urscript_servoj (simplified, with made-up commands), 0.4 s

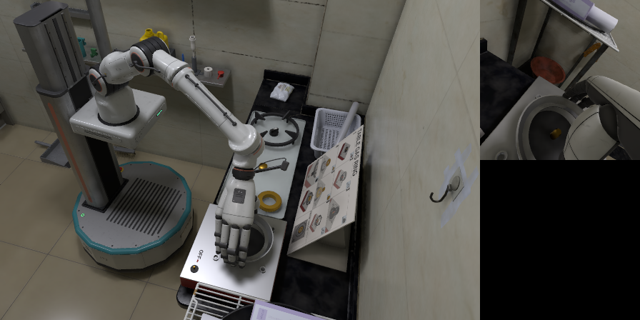R joints 22 49 62 -57 62 69, 760 -391 116, 10 -1 -99, 8 -100 2, 136, tips 21 -28 168, 30 161 170, 5 161 172, -18 156 169, -40 149 145. Torso joints 479. Camera 913 -974 1060, -21 67 -71, 94 33 3
servoj([0.3806, 0.8533, 1.0823, -0.9981, 1.0812, 1.2106])
rq_move(0)
set_thumb([0.021, -0.028, 0.168])
set_index([0.030, 0.161, 0.170])
set_middle([0.005, 0.161, 0.172])
set_ring([-0.018, 0.156, 0.169])
set_little([-0.040, 0.149, 0.145])
set_torso([0.479])

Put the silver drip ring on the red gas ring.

servoj([0.3810, 0.8563, 1.0908, -0.9973, 1.0630, 1.2294])
set_thumb([0.018, -0.017, 0.171])
set_index([0.028, 0.150, 0.174])
set_middle([0.006, 0.151, 0.174])
set_ring([-0.016, 0.149, 0.171])
